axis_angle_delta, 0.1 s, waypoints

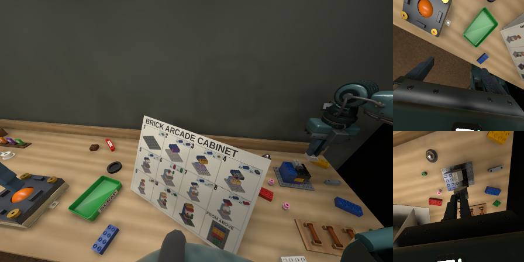R 386 -457 1023, 0 -1 -100, -29 -96 1, 8. L 321 399 1102, 1 -1 -100, 0 -100 1, 110. Base. Camera 116 -12 1355, 80 -11 -59, -14 -99 0

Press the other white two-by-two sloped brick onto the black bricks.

right position: -0.9 0.2 -4.7; rotation: 0.38 -0.12 -0.92 0.5; gripper: 0.0
left position: 0.0 0.0 0.0; rotation: 0.67 0.74 0.02 0.8
base: 0.0 -0.1 0.0
